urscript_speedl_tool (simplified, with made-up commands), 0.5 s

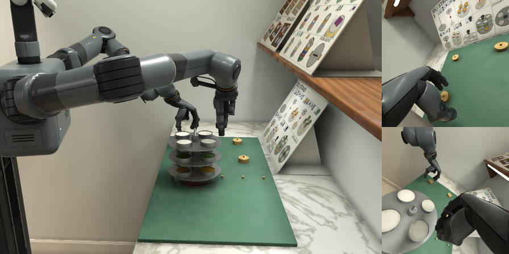R 96 345 1109, 0 100 0, 15 -1 99, 28, tips 16 24 124, 25 68 125, 6 67 124, -13 42 57. L -17 460 1419, 0 100 0, -77 -1 -63, 56, tips 17 -10 124, 27 -82 125, 6 -83 124, -13 -41 66. Base. Camera 561, 0 31 95, 100 0 0

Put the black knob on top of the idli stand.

right: speedl(in_tool([0.151, 0.010, -0.055, 0.00, -0.02, -0.57]), a=5)
right: rq_move(221)
right: set_thumb([0.000, 0.000, 0.000])
right: set_index([0.000, 0.000, 0.000])
right: set_middle([0.000, 0.000, 0.000])
right: set_ring([0.000, 0.000, 0.000])
left: speedl(in_tool([0.000, 0.000, 0.000, 0.00, 0.00, 0.00]), a=5)
left: rq_move(106)
left: set_thumb([0.000, 0.000, 0.000])
left: set_index([0.000, 0.000, 0.000])
left: set_middle([0.000, 0.000, 0.000])
left: set_ring([0.000, 0.000, 0.000])
set_base([0.000, 0.000, 0.000])
